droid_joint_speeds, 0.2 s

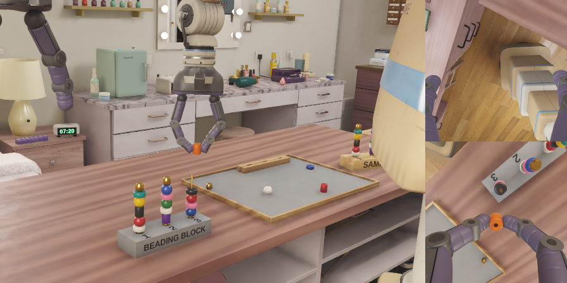R joints 101 16 -112 78 -70 17 132, 444 -171 164, -3 7 -100, 93 36 -1, 11, tips 0 -14 145, 0 13 146. L joints 124 23 -122 78 -80 34 -131, 454 282 307, 0 0 -100, 0 -100 0, 126, tips 0 75 146, 0 -74 147. Torso joints 630. Base. Camera 95 687 410, 34 -91 -25, -93 -36 4

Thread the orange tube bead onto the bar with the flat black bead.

[-0.08, -0.21, 0.05, -0.09, 0.00, -0.04, 0.10, 1.00, 0.000, 0.000, 0.000, 0.000, 0.000, 0.000, 0.00, 0.00, 0.00, 0.00, 0.00, 0.00, 0.00, 0.00, 0.000, 0.000, 0.000, 0.000, 0.000, 0.000, 0.000, 0.000, 0.000, 0.00]
